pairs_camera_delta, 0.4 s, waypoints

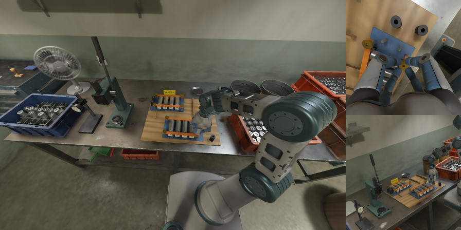R 164 94 722, 0 63 78, -41 71 -58, 19, tips 0 -18 156, 19 0 156, 0 19 157, -19 0 157. Base. Head 4 50. Camera 1543, 0 -64 -77

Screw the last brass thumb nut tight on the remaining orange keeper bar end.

position x=+1 y=+12 z=+1 rotation rx=-0.4 ry=-2.2 rz=-2.8 grip=-15 thumb thumb_x=+0 thumb_y=+12 thumb_z=-6 index index_x=-20 index_y=+0 index_z=-12 middle middle_x=+0 middle_y=-22 middle_z=-12 ring ring_x=+21 ring_y=+0 ring_z=-12 | base forward=+0 left=+0 turn_left=+0.0
